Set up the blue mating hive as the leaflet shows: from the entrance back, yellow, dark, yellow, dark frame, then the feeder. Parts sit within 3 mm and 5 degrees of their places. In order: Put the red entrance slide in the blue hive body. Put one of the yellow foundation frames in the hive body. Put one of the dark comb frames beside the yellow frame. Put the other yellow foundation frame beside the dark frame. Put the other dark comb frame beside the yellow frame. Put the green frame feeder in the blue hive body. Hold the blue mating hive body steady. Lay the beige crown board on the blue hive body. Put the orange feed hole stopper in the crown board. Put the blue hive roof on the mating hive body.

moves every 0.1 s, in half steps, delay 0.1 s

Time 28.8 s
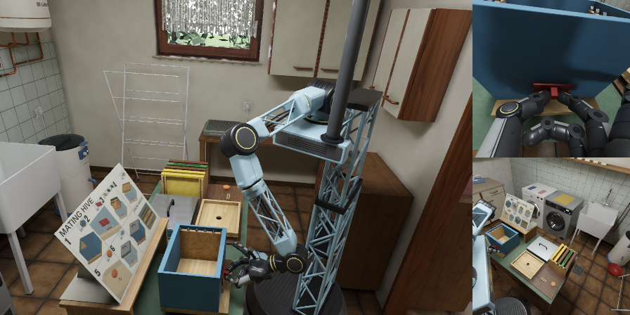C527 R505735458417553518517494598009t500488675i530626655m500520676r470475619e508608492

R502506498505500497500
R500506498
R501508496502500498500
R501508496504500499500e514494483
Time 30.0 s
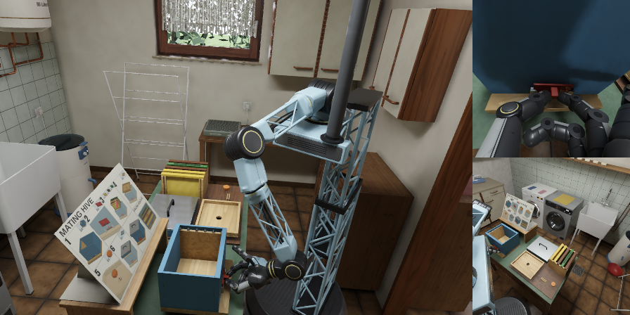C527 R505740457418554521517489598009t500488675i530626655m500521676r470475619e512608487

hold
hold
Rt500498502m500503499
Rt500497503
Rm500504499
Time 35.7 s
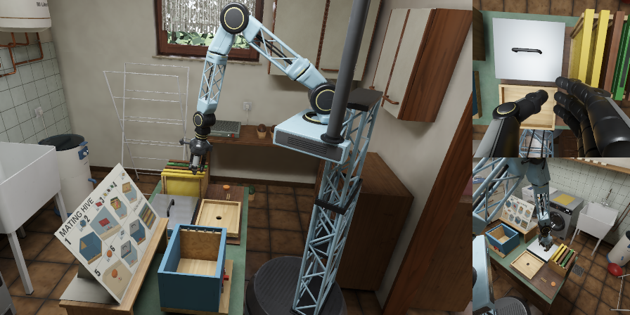C527 R454690590484599500506501600010t500482676i530516678m500515678r470516678e499510584

R430524587502500490500
R434530578502500490500
R446540558500498490500
R459546538500500490500
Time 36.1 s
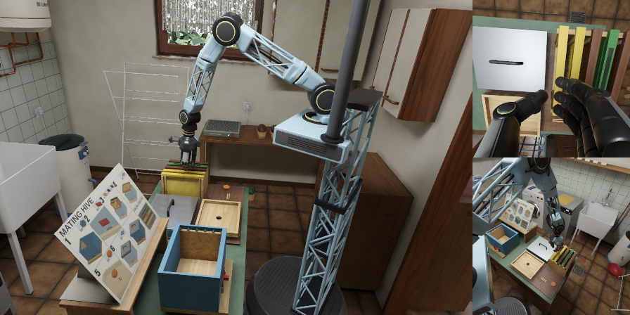C527 R440695607492600500505501600010t500482676i530516678m500516678r470515678e492521582

R473542519500500492500
R485530505501500494500
R496516501
hold
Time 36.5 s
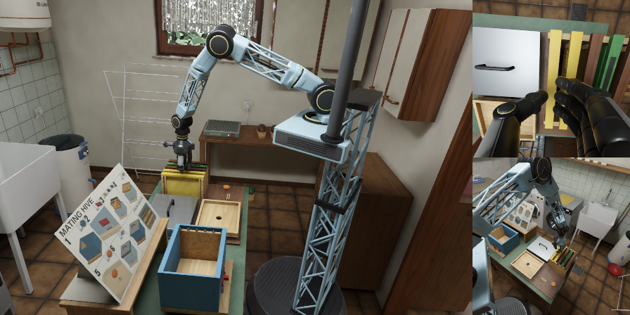C527 R435702611499600500505500600010t500482676i530516678m500516678r470515678e486533581

R500500500500500500500
hold
hold
hold
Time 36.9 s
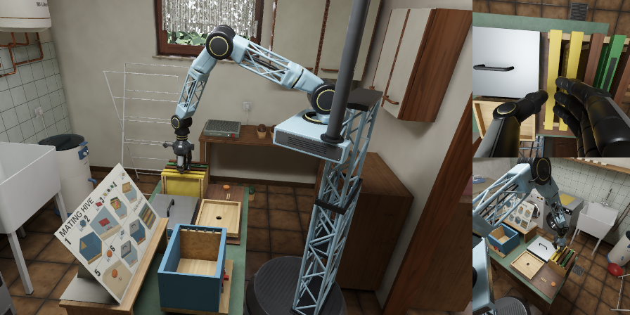C527 R435703611499600500505500600010t500482676i530516678m500516678r470515678e486534581

hold
R500502502
R500504502500502500500
R499506504
R499506504500502498500
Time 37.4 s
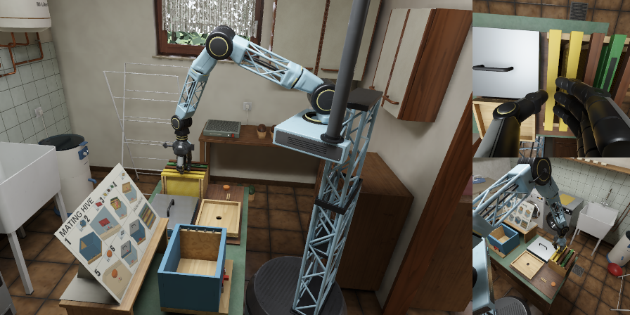C527 R435703611499600500505500600010t500482676i530516678m500516678r470515678e486534581

R499508504
R500508500
R500508500
R500508500
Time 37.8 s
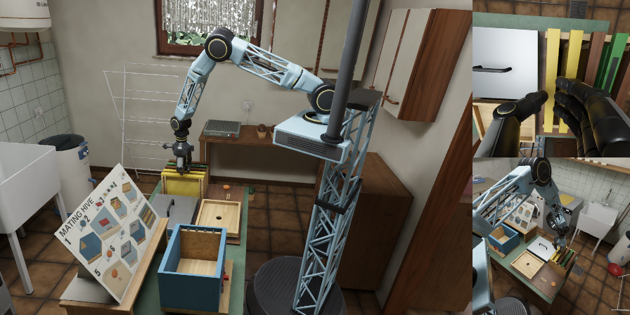C527 R435705612500600500506500600010t500482676i530516678m500516678r470515678e485536580

R500508500
R500508500
R500508500
R500508500
